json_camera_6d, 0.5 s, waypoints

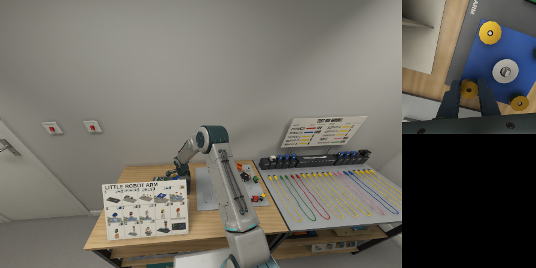R -113 336 896, 0 82 57, -43 -51 74, 23. Base. Camera 858, 0 -82 -57
{"arm": {"position": [-0.113, 0.336, 0.896], "rotation": [-0.903, 0.244, -0.354, -0.430, -0.514, 0.743], "gripper": 0.023}, "base": [0.000, 0.000, 0.000]}

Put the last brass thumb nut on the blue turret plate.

{"arm": {"position": [-0.112, 0.338, 0.896], "rotation": [-0.698, -0.403, 0.592, 0.716, -0.401, 0.571], "gripper": 0.000}, "base": [0.000, 0.000, -0.001]}
